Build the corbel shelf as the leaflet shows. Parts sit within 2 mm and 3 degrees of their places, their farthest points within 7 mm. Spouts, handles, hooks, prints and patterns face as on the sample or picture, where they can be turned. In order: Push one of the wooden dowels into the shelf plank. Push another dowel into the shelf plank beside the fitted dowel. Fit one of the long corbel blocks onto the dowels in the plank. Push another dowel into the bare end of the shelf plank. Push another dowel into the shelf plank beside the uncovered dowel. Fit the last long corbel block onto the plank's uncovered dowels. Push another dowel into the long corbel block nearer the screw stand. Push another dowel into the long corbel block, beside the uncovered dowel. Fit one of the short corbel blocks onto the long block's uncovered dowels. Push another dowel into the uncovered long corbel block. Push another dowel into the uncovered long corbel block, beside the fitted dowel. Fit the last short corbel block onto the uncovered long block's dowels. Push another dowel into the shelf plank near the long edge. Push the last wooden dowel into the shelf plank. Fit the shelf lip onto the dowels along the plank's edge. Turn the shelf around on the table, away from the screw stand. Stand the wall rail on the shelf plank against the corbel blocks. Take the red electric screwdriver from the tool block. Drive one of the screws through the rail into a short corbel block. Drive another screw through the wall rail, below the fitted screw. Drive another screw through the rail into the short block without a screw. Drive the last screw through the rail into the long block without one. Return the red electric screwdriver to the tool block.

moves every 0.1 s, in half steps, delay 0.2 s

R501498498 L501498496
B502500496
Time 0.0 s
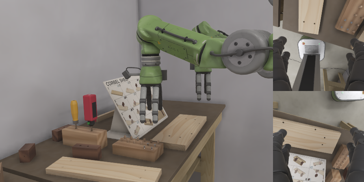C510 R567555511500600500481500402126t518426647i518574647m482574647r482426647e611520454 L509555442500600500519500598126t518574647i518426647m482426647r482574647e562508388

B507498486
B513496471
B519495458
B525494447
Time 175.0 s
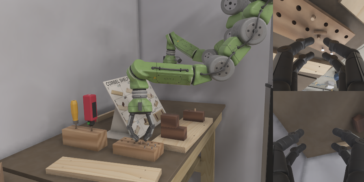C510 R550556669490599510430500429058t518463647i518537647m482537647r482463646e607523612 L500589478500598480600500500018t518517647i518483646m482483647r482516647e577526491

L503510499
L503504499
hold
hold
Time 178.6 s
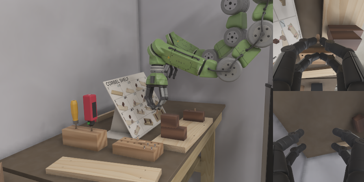C510 R550556669490599510430500429058t518463647i518537647m482537647r482463646e607523612 L519569521492599485584499446003t518508647i518489646m482497645r482509645e593529503

L565502572499536502500
L565504572498534499500
L564506574498532499500
L567508572501532498500
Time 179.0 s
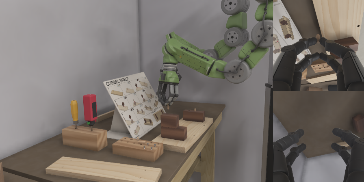C510 R550556669490599510430500429058t518463647i518537647m482537647r482463646e607523612 L533569538486598488566500425003t518508647i518489646m482497645r482509645e602531504

L567508571501530498500
L570506569500530500500
L568510569501530503500
L567518566501530503500
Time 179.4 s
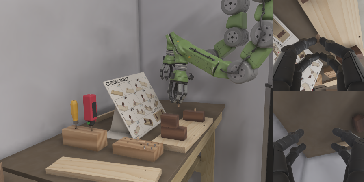C510 R550556669490599510430500429058t518463647i518537647m482537647r482463646e607523612 L547571555483598490547499412003t518508647i518489646m482497645r482509645e607532506

L554524550502524501500
L528530523
L507528503
L501518498t500492496i500512495m500506497r500493497
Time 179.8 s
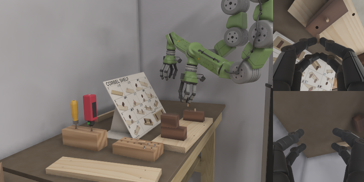C510 R550556669490599510430500429058t518463647i518537647m482537647r482463646e607523612 L560575569480598493527499404003t518508647i518489646m482497645r482509645e610533508

L501508498t500495498i500508497m500503499r500497499
Lt500496498i500507497m500501499r500499499
hold
Lr500498499
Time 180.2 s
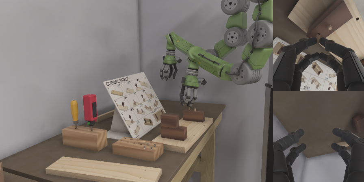C510 R549556669490599510430500429058t518463647i518537647m482537647r482463646e607523612 L561579570480598494526499404003t518508647i518489646m482497645r482509645e611534508

hold
L500498496
L498500493
hold
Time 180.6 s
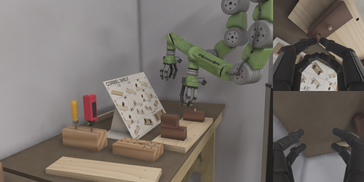C510 R550556669490599510430500429058t518463647i518537647m482537647r482463646e607523612 L561579570480598494526500404004t518509647i518489646m482496645r482510645e611534508

hold
L501500498
L501502498
L501504498
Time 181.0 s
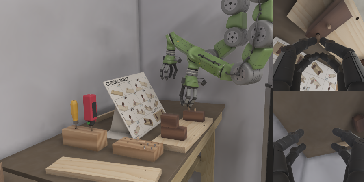C510 R550556669490599510430500429058t518463647i518537647m482537647r482463646e607523612 L560579569480598494526500404004t518509647i518489646m482496645r482510645e611534507

L503506499
hold
hold
L501500496
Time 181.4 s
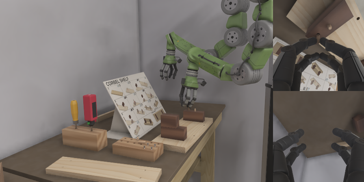C510 R550556669490599510430500429058t518463647i518537647m482537647r482463646e607523612 L560580569480598494526500404004t518509647i518489646m482496645r482510645e611534507

hold
hold
hold
L501504498t500493497i500511496m500506498r500494498
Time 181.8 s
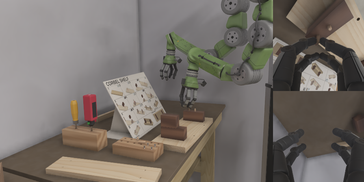C510 R550556669490599510430500429058t518463647i518537647m482537647r482463646e607523612 L560581569480598494526500404004t518509647i518489646m482496645r482510645e611534507

L501508498t500492497i500512495m500508496r500491497
L501506498t500497499i500504499m500503499r500497499
Lt500501500i500499500m500499500r500501500
L499494497504502491500t500502500i500498500m500498500r500502500
L497484497505500481500t500502500i500498500m500497500r500503500
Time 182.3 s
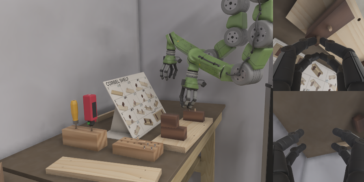C510 R550556669490599510430500429058t518463647i518537647m482537647r482463646e607523612 L560582569480598494526500404003t518509647i518489646m482497645r482509645e611534507

L498478499504500484500t500503500i500498500m500497500r500503500
L503478499t500504500m500494501r500504501
L503484499m500493501
Lm500494501r500501501
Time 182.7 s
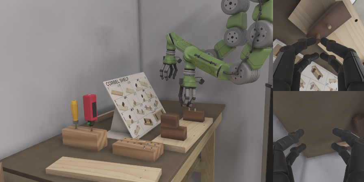C510 R549556669490599510430500429058t518463647i518537647m482537647r482463646e607523612 L560580569489599497526500404008t518511647i518487647m482494645r482511645e609533509

Lm500496501
Lt500497500i500503500m500501501r500499501
Lt500495500i500506500m500503501r500496501
Lt500495500m500504500
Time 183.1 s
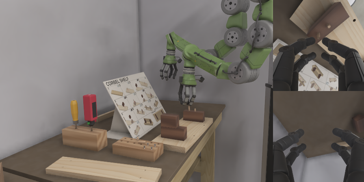C510 R550556669490599510430500429058t518463647i518537647m482537647r482463646e607523612 L560577569490599497526499403013t518514647i518486647m482487646r482514646e609533509

Lt500495500i500506500m500505500r500495500
Lt500495500i500506500m500505500r500494500
Lt500495500m500505500r500494500
L503500497t500494497i500509496m500508496r500491496
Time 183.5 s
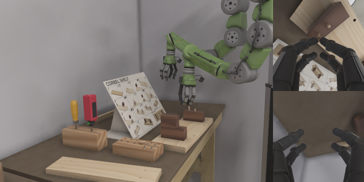C510 R549556669490599510430500429058t518463647i518537647m482537647r482463646e607523612 L560577569490599497526499403002t518509647i518491647m482491647r482511647e609533509

L503508497t500476486i500535477m500533479r500466478
L501518498t500479488i500530481m500528483r500472482
L501520498t500488494i500519490m500517491r500482491
L501520496t500496498i500508496m500506497r500493497
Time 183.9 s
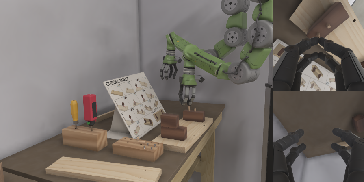C510 R550556669490599510430500429058t518463647i518537647m482537647r482463646e607523612 L560578569490599497526499403000t518505646i518495647m482495646r482505646e609533509

L501522496t500494497i500510496m500509496r500491496
L502524494t500492496i500511495m500511495r500489495
L502524494
L502524494t500494499i500509497m500509497r500491497
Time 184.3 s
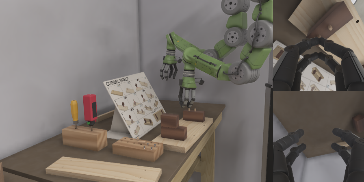C510 R550556669490599510430500429058t518463647i518537647m482537647r482463646e607523612 L560581570490599497526500403000t518506646i518495646m482494646r482506646e609534509

hold
L502524494r500491496
Li500511496
hold
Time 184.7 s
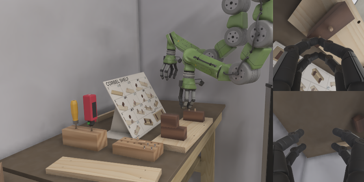C510 R550556668490599510430500429058t518463647i518537647m482537647r482463646e607522612 L560582570490599498526500403000t518504645i518493647m482494646r482506647e609534509

R496502500 L501520496t500497499i500509497m500507497r500493497
R488506493501496498500 L501502496t500499500i500503499m500502499r500498499
R476510484499492497500 L501480496t500501500i500499500m500499500r500501500
R458518471498486495500 L501464496t500502500r500501500
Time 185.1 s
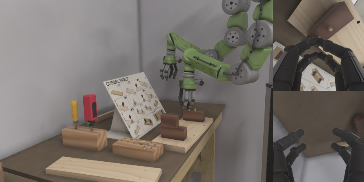C510 R549556668490599510430500429058t518463647i518537647m482537647r482463646e607523612 L560582569491600498526500403000t518503645i518493647m482494647r482506647e609534509

R440526456498478495500 L500456494t500506501i500495500m500495500r500505500
R424532441498472495500 L496454483t500511501i500491499m500491500r500509500
R413538435496468494500 L488448474i500492499m500491500
R407542435497466492500 L478448462499502502500r500506500
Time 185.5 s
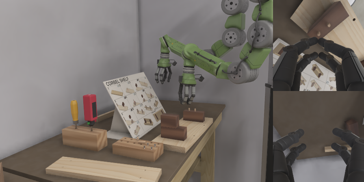C510 R540561663493599508437502422058t518463647i518537647m482537647r482463646e602522612 L560576569490599497526500403000t518506645i518491648m482492647r482508647e609533509

R406546437496466494500 L467454447499504502500
R415550442493470495500 L459462433499504502500t501501500
R427554449495474496500 L454468425499504502500
R448554461496482499500e471494498 L451470419499504502500e498476476
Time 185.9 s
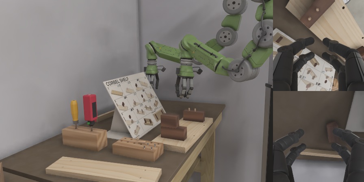C510 R519572648498600503461502408058t518463647i518537647m482537647r482463646e590520611 L554565559489599498524500403016t518515646i518483647m482484647r482516647e608530507

R469552475497490501500e475496499 L452468418497504501500t500501500e498472478
R487538489499494502500e487494499 L454468418497506503500
R500524496 L455470423
R503512499e502504501 L457474432499504502500e492478488
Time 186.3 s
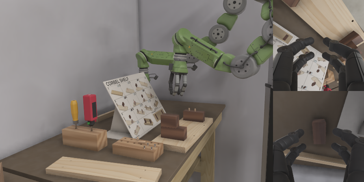C510 R508583641501600500472500404058t518463647i518537647m482537647r482463646e580517611 L543558542488599498521500402017t519516646i518483647m482483647r482516647e608526502

L466478444499504502500
L477486459
L486492475
L494494487
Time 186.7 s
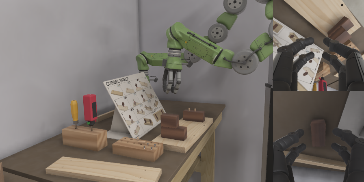C510 R508586640500600500473500404058t518463647i518537647m482537647r482463646e579517611 L535553530487599498518500402018t519517646i518483647m482483647r482516647e606522499

L500496496499500502500
hold
hold
R503502499 L503500499
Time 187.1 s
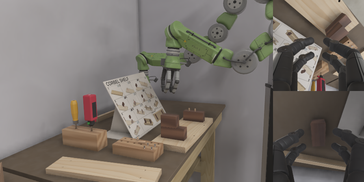C510 R508586640500600500473500404058t518463647i518537647m482537647r482463646e579518611 L533552527486599498517500402018t519517646i518483647m482483647r482516647e605521498

R503508499
R503514499
R502520501
R500528500
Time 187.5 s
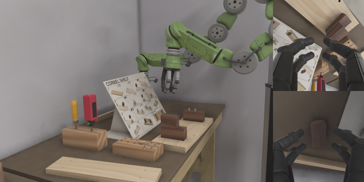C510 R508587640500600500473500404058t518463647i518537647m482537647r482463646e579518611 L533552527486599498517500402018t519517646i518483647m482483647r482516647e606521499

R501532498
R503528499
R503520499
R503514497
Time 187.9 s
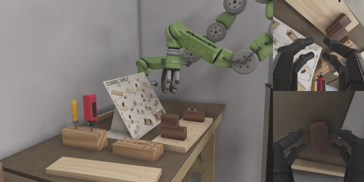C510 R508594641500600500473500404058t518463647i518537647m482537647r482463646e578517611 L533552527486599498517500402018t519517646i518483647m482483647r482516647e606521499

R501508498
hold
R503498499
hold
